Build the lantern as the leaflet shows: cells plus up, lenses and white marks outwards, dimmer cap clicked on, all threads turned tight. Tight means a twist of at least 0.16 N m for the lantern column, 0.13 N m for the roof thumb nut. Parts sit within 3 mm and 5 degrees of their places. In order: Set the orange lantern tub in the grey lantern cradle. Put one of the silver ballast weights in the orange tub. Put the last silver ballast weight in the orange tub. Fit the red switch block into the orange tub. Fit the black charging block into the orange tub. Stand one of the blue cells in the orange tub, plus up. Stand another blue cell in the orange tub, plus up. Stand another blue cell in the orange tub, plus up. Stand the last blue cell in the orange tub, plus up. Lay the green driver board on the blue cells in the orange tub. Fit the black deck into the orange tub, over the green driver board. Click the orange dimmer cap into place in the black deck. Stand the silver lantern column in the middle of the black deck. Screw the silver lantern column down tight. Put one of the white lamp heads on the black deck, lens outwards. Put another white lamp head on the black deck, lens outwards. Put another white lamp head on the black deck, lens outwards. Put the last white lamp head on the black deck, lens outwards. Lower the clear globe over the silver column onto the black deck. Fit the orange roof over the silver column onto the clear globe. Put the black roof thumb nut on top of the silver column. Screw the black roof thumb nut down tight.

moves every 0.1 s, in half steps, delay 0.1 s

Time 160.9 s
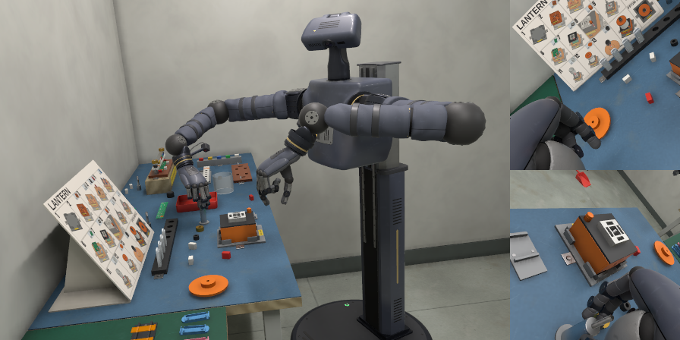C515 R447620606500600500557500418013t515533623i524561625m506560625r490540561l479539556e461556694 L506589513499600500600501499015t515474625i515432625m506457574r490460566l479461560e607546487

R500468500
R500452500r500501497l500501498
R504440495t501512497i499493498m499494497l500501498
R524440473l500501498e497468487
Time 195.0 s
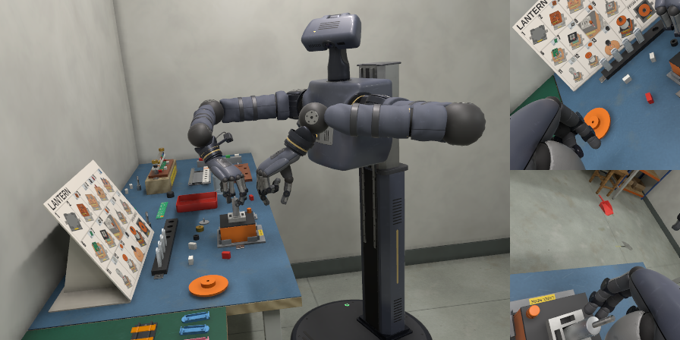C515 R477607571499600500586501449028t515526624i524569626m506568625r490540566l478539559e458553658 L506589513499600500600501499015t515474625i515432625m506457574r490460566l479461560e607547487

R500500497500400500500i500499500e520506406
R498500499502400501500
R500500500503410503500
R501500498503446503500
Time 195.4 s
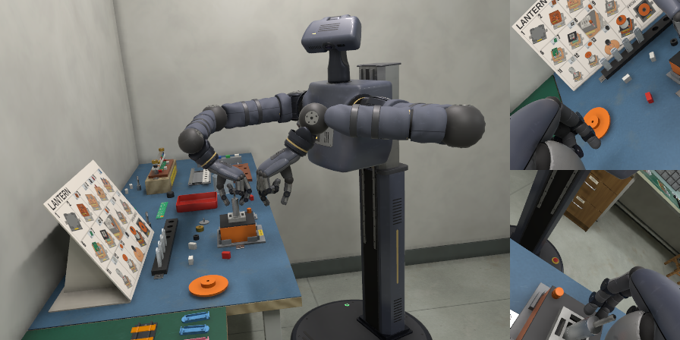C515 R477607570500600499598500518027t515526624i524568626m506568625r490540566l478539559e463555639 L506589513499600500600501499015t515474625i515432625m506457574r490460566l479461560e607548487

R500500500
R497500503500496503500
hold
hold
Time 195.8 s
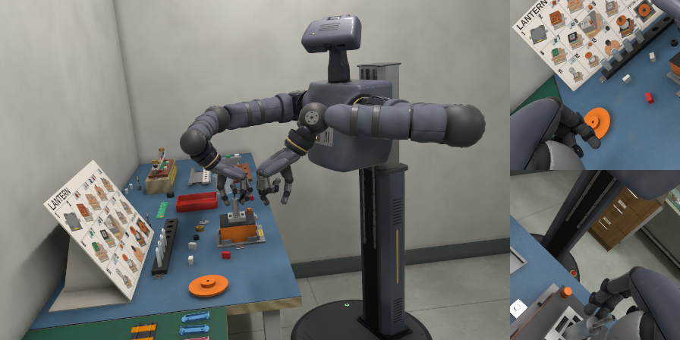C515 R477607570500600500596500527027t515526624i524568626m506568625r490540566l478539559e464555637 L506589513499600500600501499015t515474625i515432625m506457574r490460566l479461560e607548487

hold
Rt500501500i500498500
Rt500509500i500494500m500491500
Rt500510500m500489500
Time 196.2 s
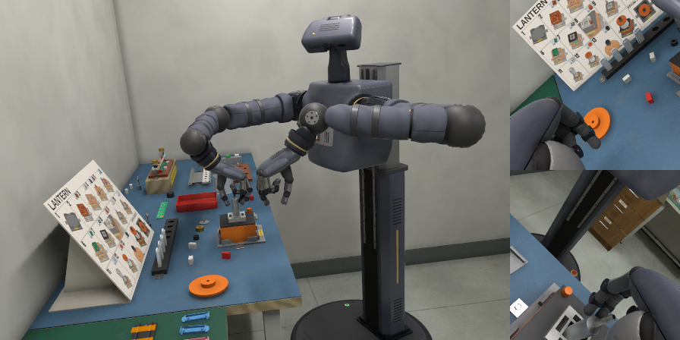C515 R477607570499600500596501527023t515528624i524566626m507566625r490540566l478539559e464555637 L506589513499600500600501499015t515474625i515432625m506457574r490460566l479461560e607548487

Rt500505500i500494500m500495500
Rt500502500i500498500
Rt501506497i499496498m500497498r500500499
Rt501513495i498493497m499494497r500500497l501500497
hold
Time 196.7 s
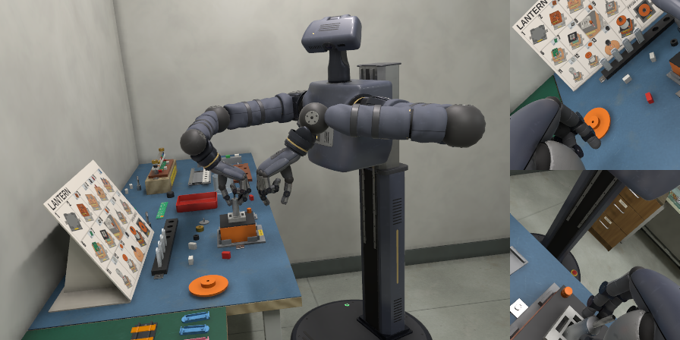C515 R477607570499600500596501527013t515534624i524562625m506561625r490540565l478539559e464555637 L506589513499600500600501499015t515474625i515432625m506457574r490460566l479461560e607548487

Rt501510497r500500497
R500498500500510500500r500500497l501501498
R500500500500526500500l501501498
R500500500500554500500r500500497l500500498
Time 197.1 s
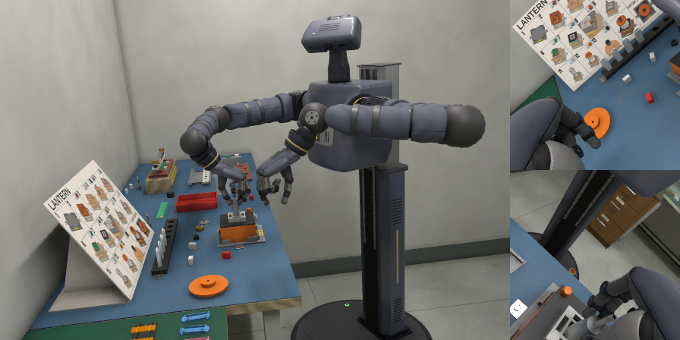C515 R477607570499600500598501518012t515534624i524562625m506560624r490540561l479540555e463555639 L506589513499600500600501499015t515474625i515432625m506457574r490460566l479461560e607548487

R500500500497584500500m500496499r500500497l500500498e473496581
R502500501497604500500
R502500501498608499500t501511497i499493498r500501497l500501498
R500500500498604499500t501513496i499492498m500495498e488474588
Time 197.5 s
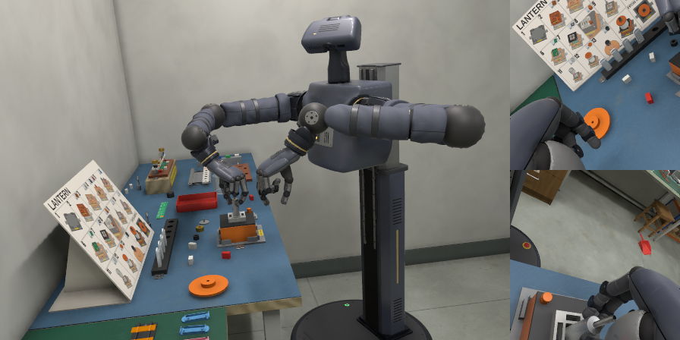C515 R477607571499600500586501450012t515534624i524562625m506559625r490540558l479540553e458554658 L506589513499600500600501499015t515474625i515432625m506457574r490460566l479461560e607548487

R501500498498598499500t501515495
R503500500497590500500t501514496r499501499l500501499e501436552
R501500498497576500500t502516495m500495498
R501500498498564499500r500501499e511428509
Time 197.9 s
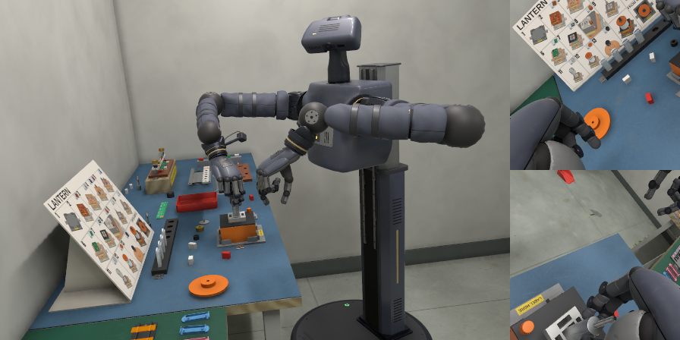C515 R477607571498600500537501407011t514534624i524561625m506559625r490542557l478542551e458542669 L506589513499600500600501499015t515474625i515432625m506457574r490460566l479461560e607547487

R501500498498560499500r500502499
R503500497500560500500e512450492
R504500498500560500500t504516495e501494496
R501500498498562499500e494526495
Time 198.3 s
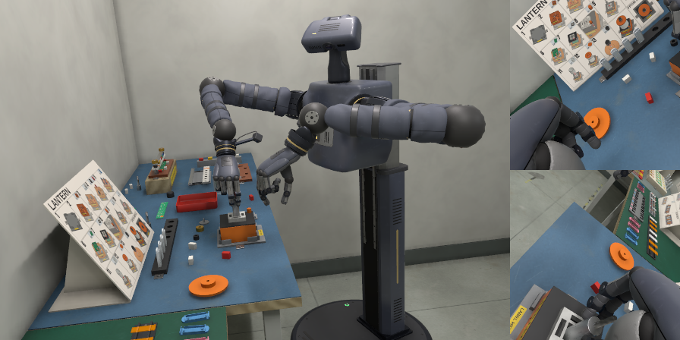C515 R477607571499600501499501400011t513534624i524561625m506559625r490543556l478542551e460532669 L506589513499600500600501499015t515474625i515432625m506457574r490460566l479461560e607548487

R500500497498564499500
R500500497500576500500
R501500496500592500500
R501500493499604502500
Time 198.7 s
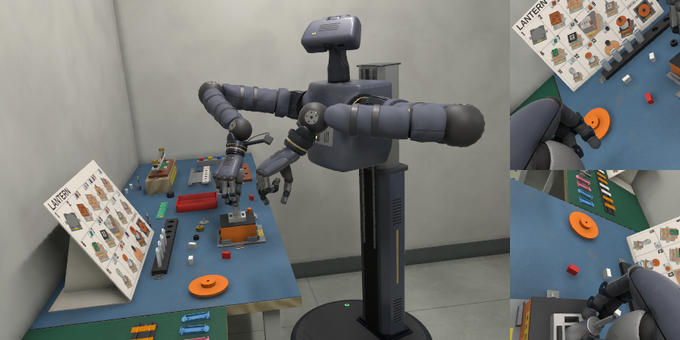C515 R478607571500600500441500419011t514534624i524561625m506559625r490543556l478542551e459536662 L506589513499600500600501499015t515474625i515432625m506457574r490460566l479461560e607548487

R499500494502608501500i498492498e518502399
R498500496502610501500
R498500496502610501500e531514396
R500502497502580501500
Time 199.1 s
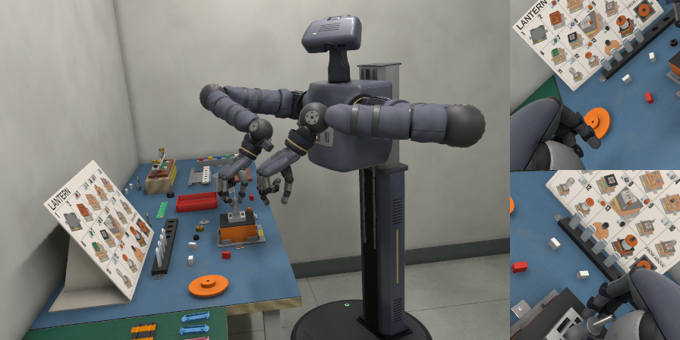C515 R478607571500600499401500486011t513534624i524561626m506559625r490543556l478542551e463538642 L506589513499600500600501499015t515474625i515432625m506457574r490460566l479461560e607548487

R501502498502536501500
R500502500t506516495i498492497
hold
hold
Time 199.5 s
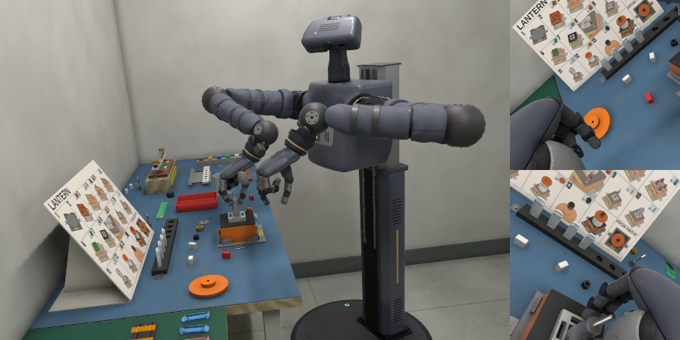C515 R478607571499600499400499501011t514534624i523561626m506559625r490543556l478542551e465539638 L506589513499600500600501499015t515474625i515432625m506457574r490460566l479461560e607547487

R498500499501494498500t504514495i499493497m500495498
R498500499501480498500t502506498i500497499m500498499
R498500499501448498500t500499500i500501500m500501500e487488541
R498502499503418500500t499498500i500502500m500502500
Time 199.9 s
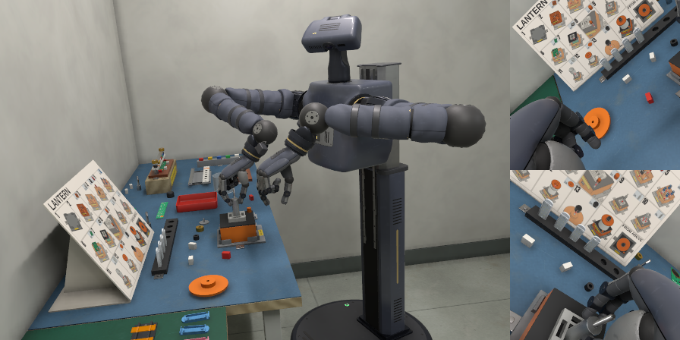C515 R478607570499600500402499482013t514533624i524562625m506559624r490543556l478542551e463537642 L506589513499600500600501499015t515474625i515432625m506457574r490460566l479461560e607548487

R499502502502404501500t499497500i500503500m500504500e477492585
R499500502500400500500t500497500i500504500m500504500
R499500502501400498500t501495500i500505500m500506500r500498503l501498502
R499500502501402498500r500499503l501497503e491500578
